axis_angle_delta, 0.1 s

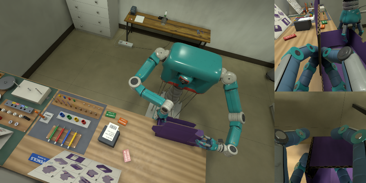R 446 -93 32, 0 0 -100, 63 78 0, 46, tips 0 -29 123, 29 0 123, 0 30 123, -30 0 123. L 554 175 146, 5 -100 -1, -80 -5 60, 0, tips 0 7 122, 8 0 122, 0 -7 123, -7 0 123. Base. Camera 920 -202 1077, -51 -12 -85, -36 93 8

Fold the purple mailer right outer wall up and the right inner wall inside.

right position: 0.0 0.0 -0.1; gripper: 4.3; thumb: 0.0 0.1 -0.1; index: 0.0 0.0 0.0; middle: 0.0 -0.4 -0.1; ring: 0.0 0.0 0.0
left position: -0.1 -0.1 -0.2; rotation: 0.60 0.53 -0.60 0.4; gripper: 0.0; thumb: -0.2 -1.8 -1.3; index: -1.9 -0.3 -1.2; middle: -0.5 3.2 -2.8; ring: 3.0 -0.3 -2.6
base: 0.0 0.0 0.0
